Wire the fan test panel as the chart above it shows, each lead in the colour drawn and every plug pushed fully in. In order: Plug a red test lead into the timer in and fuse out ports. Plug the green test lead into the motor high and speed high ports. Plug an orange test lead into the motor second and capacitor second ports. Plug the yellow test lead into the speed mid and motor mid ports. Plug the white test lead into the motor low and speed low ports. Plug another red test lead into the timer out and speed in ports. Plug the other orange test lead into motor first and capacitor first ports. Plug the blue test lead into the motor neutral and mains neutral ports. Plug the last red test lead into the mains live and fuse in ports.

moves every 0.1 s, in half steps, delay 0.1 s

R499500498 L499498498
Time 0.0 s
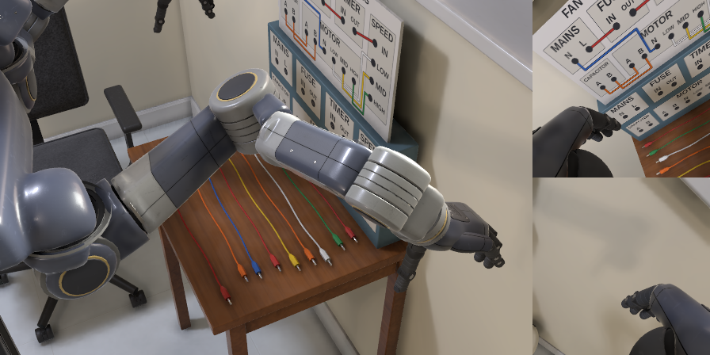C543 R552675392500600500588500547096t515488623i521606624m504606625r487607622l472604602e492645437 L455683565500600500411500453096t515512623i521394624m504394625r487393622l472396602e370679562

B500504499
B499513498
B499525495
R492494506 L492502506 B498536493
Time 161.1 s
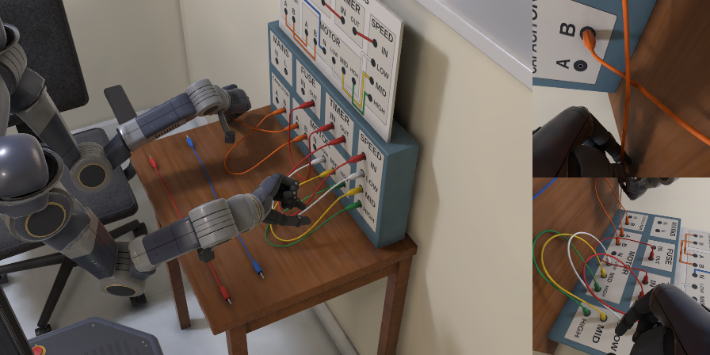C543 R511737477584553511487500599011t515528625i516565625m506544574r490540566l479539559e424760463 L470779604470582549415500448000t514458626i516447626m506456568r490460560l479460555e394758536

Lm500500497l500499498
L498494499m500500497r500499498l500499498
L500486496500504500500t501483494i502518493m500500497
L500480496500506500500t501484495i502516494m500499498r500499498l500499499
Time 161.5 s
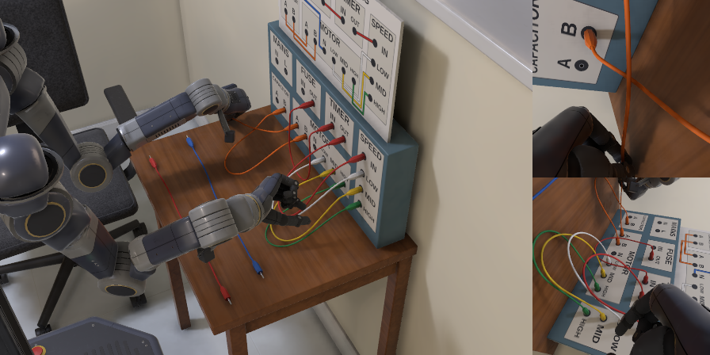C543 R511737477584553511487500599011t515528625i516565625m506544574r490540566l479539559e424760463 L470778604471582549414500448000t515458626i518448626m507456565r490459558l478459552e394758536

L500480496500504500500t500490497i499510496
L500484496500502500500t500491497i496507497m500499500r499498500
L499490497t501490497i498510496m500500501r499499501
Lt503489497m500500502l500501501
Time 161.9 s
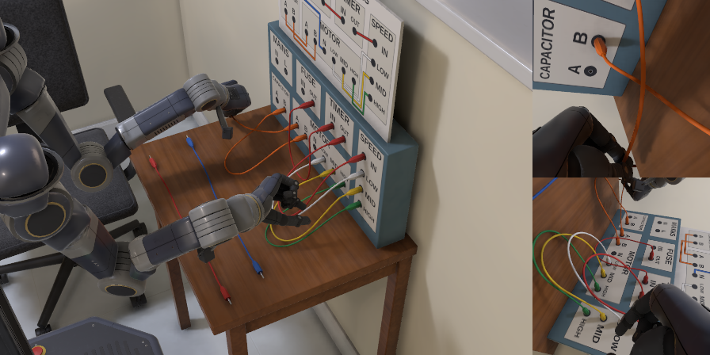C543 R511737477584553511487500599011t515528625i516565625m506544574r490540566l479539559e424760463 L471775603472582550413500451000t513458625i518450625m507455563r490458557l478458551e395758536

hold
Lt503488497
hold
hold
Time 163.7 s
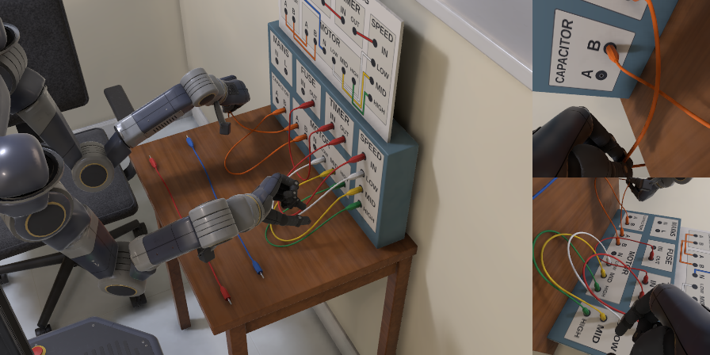C543 R511737477584553511487500599011t515528625i516565625m506544574r490540566l479539559e424760463 L470767600473582551412500453000t512458626i518450625m506455565r490458558l478459552e396757536

L495444476500506500500
L495444476500506500500
L497446472500506500500
L496448468500506500500
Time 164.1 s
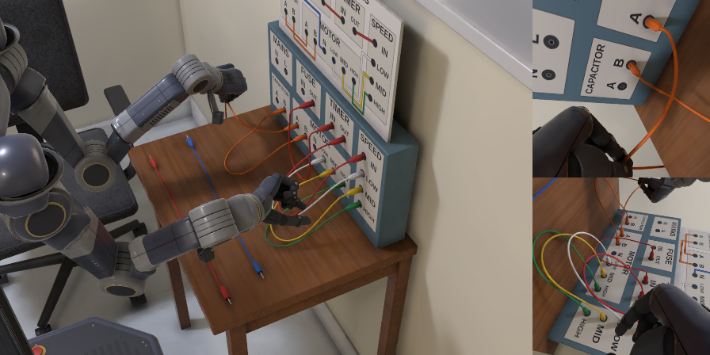C543 R511737477584553511487500599011t515528625i516565625m506544574r490540566l479539559e424760463 L470755594476582552409501458000t512458626i518450625m506455565r490458558l478459552e399755535

L497454462499508502500
L498462455499510502500
L498470449500512500500
L499476447500514500500
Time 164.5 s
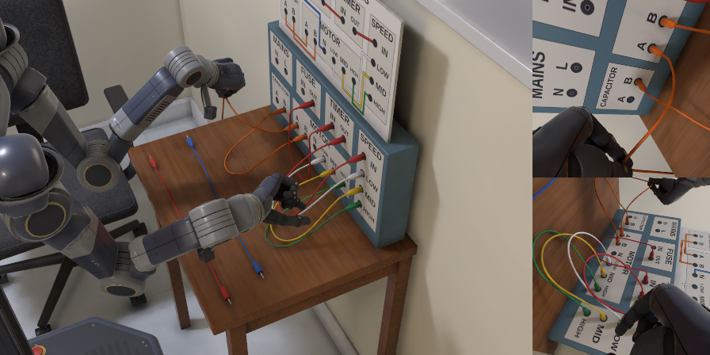C543 R512737477584553511487500599011t515528625i516565625m506544574r490540566l479539559e424760463 L470746585480582554406500465000t512458626i518450625m506455565r490458558l478459552e401754532

L498480445500514500500
L499484443500514500500e496498479
L499492441500516500500
L499502441500516500500
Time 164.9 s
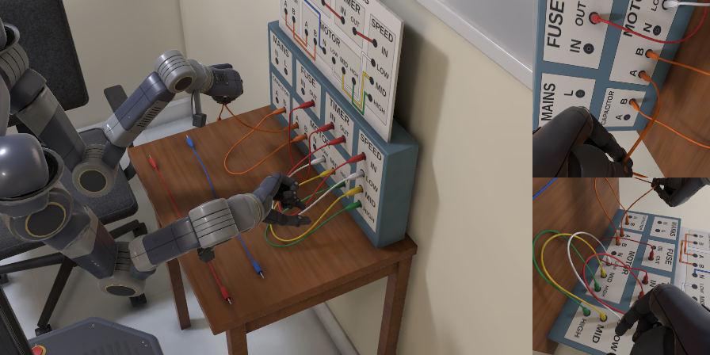C543 R512737477584553511487500599011t515528625i516565625m506544574r490540566l479539559e424760463 L470743572486582556403500476000t512458626i518450625m506455565r490458558l478459552e399754528

L499514447500514500500
L499522452498514499500
L498530455497514501500
L498536460500514500500
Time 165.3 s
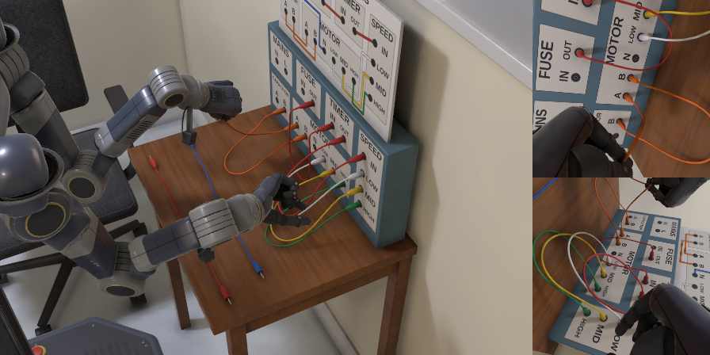C543 R512737477584553511487500599011t515528625i516565625m506544574r490540566l479539559e424760463 L471747562492582557401500485000t512458626i518450625m506455565r490458558l478459552e395756527

L500538461500514500500
L499538462500514500500
L501540463500514500500
L502540466498512499500
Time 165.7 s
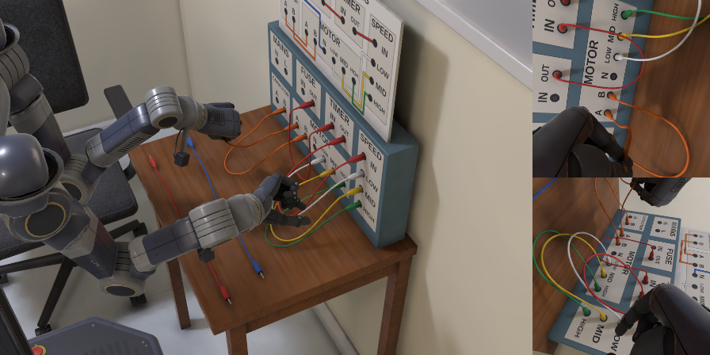C543 R511737477584553511487500599011t515528625i516565625m506544574r490540566l479539559e424760463 L471757553498582558400500497000t512458626i518450625m506455565r490458558l478459552e386761528

L502538470498510499500
L501538472500510500500
L502538475500510500500
L504538476500508500500
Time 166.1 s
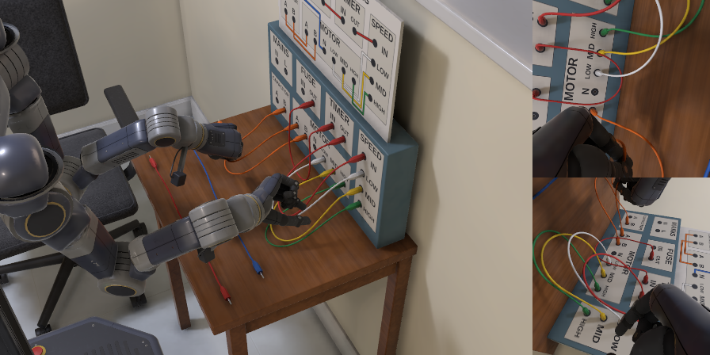C543 R512737477584553511487500599011t515528625i516565625m506544574r490540566l479539559e424760463 L472765547502582557400500504000t512458626i518450625m506455565r490458558l478459552e382762529

L503534477498508499500
L501530478500508500500t503487496i501511496l501500500
L498518484t504485495i502513495m500500499r500500499
Lt504484495i502515494m500500498l500499499
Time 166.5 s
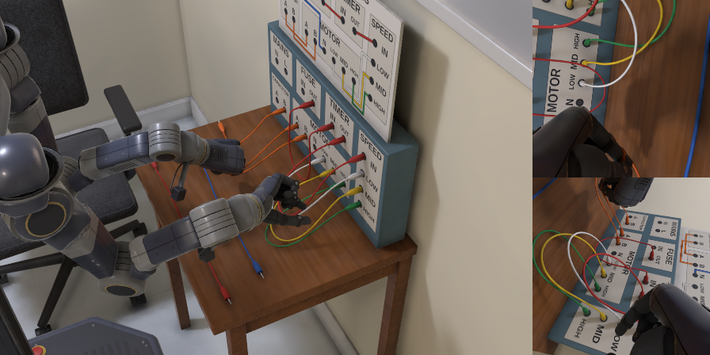C543 R512738477584553511487500599011t515528625i516565625m506544574r490540566l479539559e424760463 L474772543505582557400500509000t512458625i517450625m506455565r490458558l478459552e378763530

Lt504483494i502516493r500499499
Lt504482494i500517492r500499499
R496498498 Li500518492
L495498496500502500500t506482494
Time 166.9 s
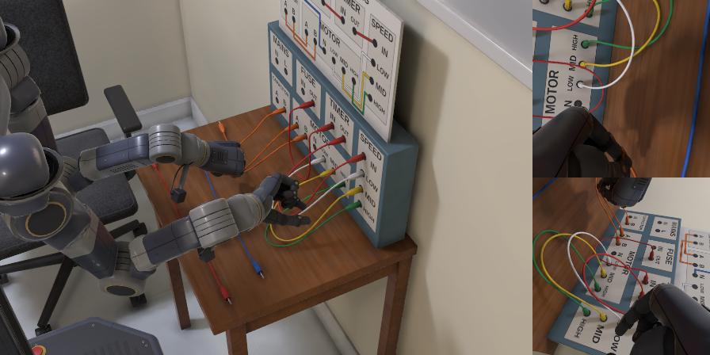C543 R512737477584553511487500599011t515528625i516565625m506544574r490540566l479539559e424760463 L474772543505582557400500509000t510456625i517449625m506455563r490457556l478458551e378763530

hold
hold
hold
hold
hold
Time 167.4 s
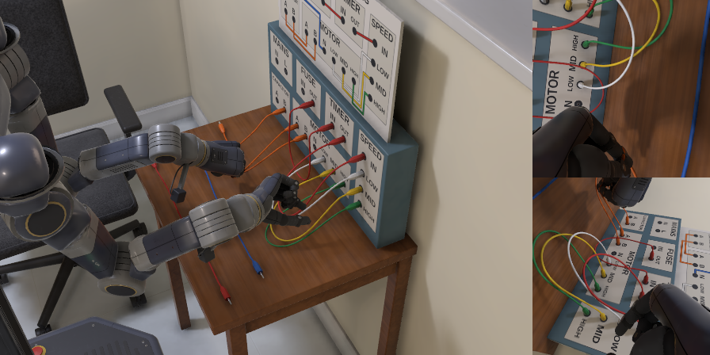C543 R511737477584553511487500599011t515528625i516565625m506544574r490540566l479539559e424760463 L474772543505582557400500509000t511455625i518449626m506455563r490457556l478458551e378763530

hold
L502510486
L508518477
L507520473
L506518472
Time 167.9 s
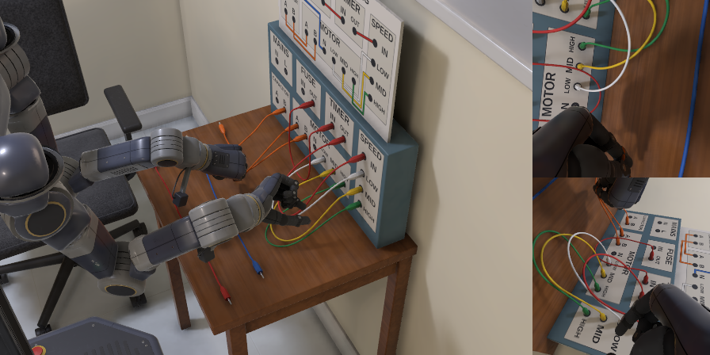C543 R512737477584553511487500599011t515528625i516565625m506544574r490540566l479539559e424760463 L476775541505582557400500509000t511455625i518449626m506455563r490457556l478458551e378763530

L501512477
hold
hold
hold
